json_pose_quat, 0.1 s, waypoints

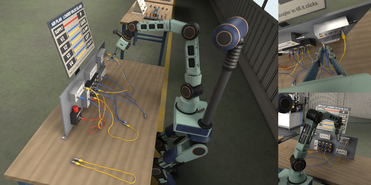R 590 -160 254, 48 -2 -88, -1 -100 1, 12. Base. Camera 274 1144 955, 6 -81 -59, -98 -15 11
{"arm": {"position": [0.590, -0.160, 0.254], "rotation": [0.007, 0.969, -0.003, 0.246], "gripper": 0.012}, "base": [0.000, 0.000, 0.000]}

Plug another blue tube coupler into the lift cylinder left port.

{"arm": {"position": [0.603, -0.160, 0.247], "rotation": [0.007, 0.968, -0.002, 0.250], "gripper": 0.000}}
